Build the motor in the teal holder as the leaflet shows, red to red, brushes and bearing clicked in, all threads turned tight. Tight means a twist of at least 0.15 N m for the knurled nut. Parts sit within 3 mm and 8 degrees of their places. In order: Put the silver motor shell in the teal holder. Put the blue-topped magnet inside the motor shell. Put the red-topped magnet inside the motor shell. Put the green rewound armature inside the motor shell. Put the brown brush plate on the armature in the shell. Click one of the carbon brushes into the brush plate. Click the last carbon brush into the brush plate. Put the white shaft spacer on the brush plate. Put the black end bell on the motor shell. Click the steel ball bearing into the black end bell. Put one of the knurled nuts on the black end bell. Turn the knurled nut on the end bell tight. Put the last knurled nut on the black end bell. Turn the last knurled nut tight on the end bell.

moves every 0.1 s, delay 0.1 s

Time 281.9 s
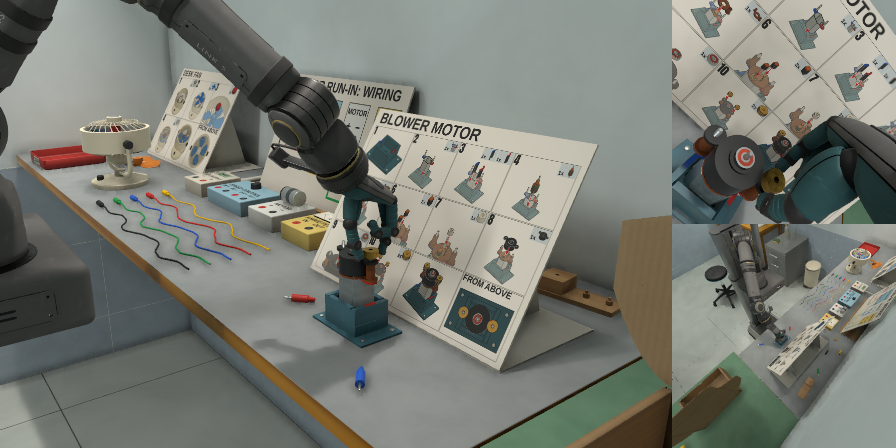C517 R511571447500600500583500556013t513522604i513557605m505537563e428477430

Rt500503500i500499500
Rt500503501
Rt500501500i500496499
Rt500504499i501492498m500500498
Rt501506497i502490497m500500497
hold
Rt500507498i501491498m500500497
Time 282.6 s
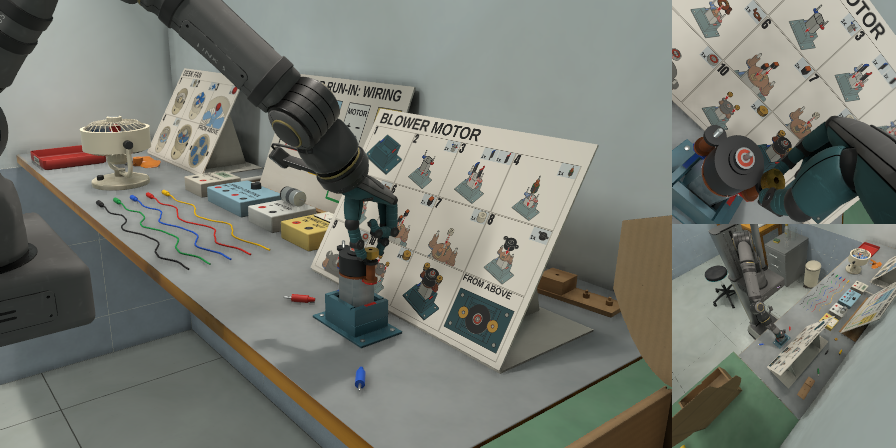C517 R511571447500600500583500556007t513525604i513553605m506537560e428477430

hold
Rt501508499m500500497
hold
R500500500
Rm500500498
hold
hold
Rt501507498m500500498
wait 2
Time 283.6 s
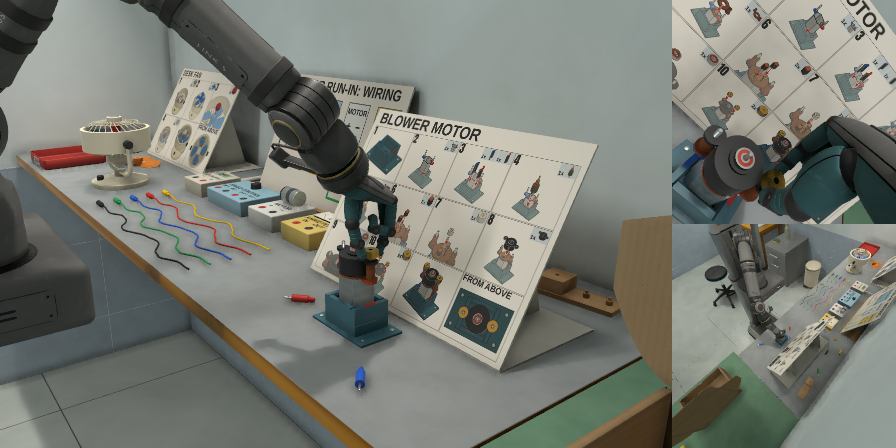C517 R511571447500600500583500556007t513525604i513553606m506537554e428477430

Rt501504499i501496499m500500502
Rt500496500i500504500m500500503
Rt498495500i501505500m500500503
Rt494497500i505503500m500500503
Rt490501500i510499500
Rt488505500i511495500m500500502
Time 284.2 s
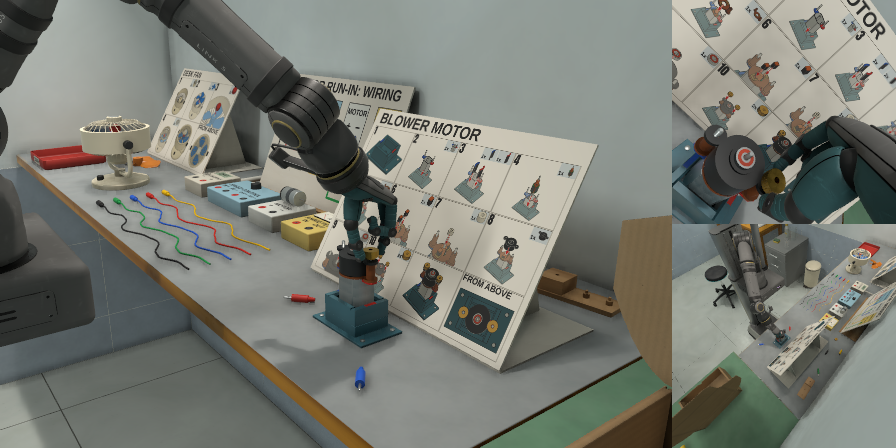C517 R511571447500600500583500556013t509521604i516557606m506537558e428477430

Rt492507500i508493500
Rt499508500i502493499m500500501
Rt505510499i496491498
Rt508510499i494490498m500500501
Rt508506499i495493498
